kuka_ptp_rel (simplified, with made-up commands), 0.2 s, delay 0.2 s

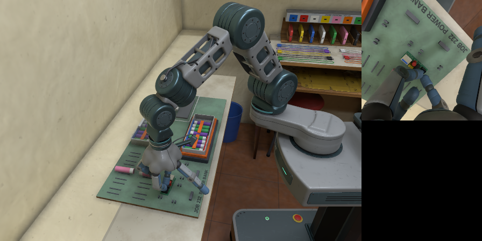R joints 30 -63 30 102 0 48 -39, 539 129 45, 0 0 -100, 32 95 0, 0, tips 0 -9 157, 126 0 136, 0 8 157, -20 0 125. Torso joints 562. Base. Camera 458 687 686, 4 -81 -59, -100 -2 -3

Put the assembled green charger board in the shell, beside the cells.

SET_thumb({thumb_x 0.0, thumb_y -5.7, thumb_z 1.1})
SET_middle({middle_x 0.0, middle_y 5.6, middle_z 0.8})
